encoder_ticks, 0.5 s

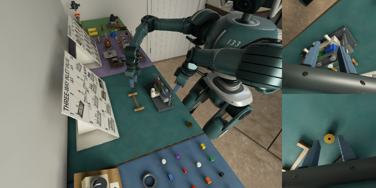R joints 86 46 -94 100 -94 83 -84, 468 -206 39, 0 0 -100, -65 -76 0, 40. L joints 119 16 -112 131 -90 55 63, 291 -8 106, 15 -19 -97, 78 62 0, 40. Torso joints 390. Base. Camera 636 442 617, -22 -67 -71, -94 34 -3
3024,2568,976,3189,973,2998,1088,40,3400,2226,775,3544,1018,2675,2766,40,390,0,0,2048

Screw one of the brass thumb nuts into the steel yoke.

3024,2569,976,3191,973,2998,1086,40,3406,2294,677,3635,990,2725,3262,40,389,0,0,2048
